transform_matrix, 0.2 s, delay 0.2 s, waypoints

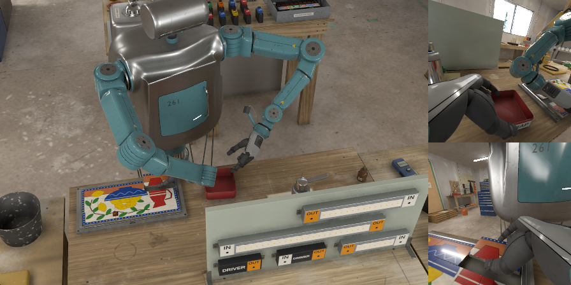R 251 -171 29, -36 -64 -68, -92 35 16, 32, tips 17 15 124, 14 79 125, 6 45 63. L 367 65 89, -32 -69 -65, -91 42 0, 50, tips 15 -2 124, 15 -91 125, 6 -43 74. Base. Camera 1487 -682 1381, -64 38 -67, 52 85 -1
right matrix: -0.136 -0.924 -0.358 0.251 -0.681 0.350 -0.643 -0.171 0.720 0.156 -0.677 0.029; gripper: 0.032; thumb: 0.017 0.015 0.124; index: 0.014 0.079 0.125; middle: 0.006 0.045 0.063
left matrix: -0.272 -0.907 -0.323 0.367 -0.588 0.422 -0.690 0.065 0.762 0.002 -0.648 0.089; gripper: 0.050; thumb: 0.015 -0.002 0.124; index: 0.015 -0.091 0.125; middle: 0.006 -0.043 0.074
base: 0.000 0.000 0.000

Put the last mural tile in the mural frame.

right matrix: -0.162 -0.929 -0.333 0.251 -0.671 0.351 -0.653 -0.172 0.723 0.118 -0.680 0.030; gripper: 0.031; thumb: 0.017 0.014 0.124
left matrix: -0.269 -0.909 -0.318 0.367 -0.588 0.416 -0.694 0.065 0.763 0.000 -0.647 0.089; middle: 0.006 -0.044 0.075
base: 0.000 0.000 -0.001
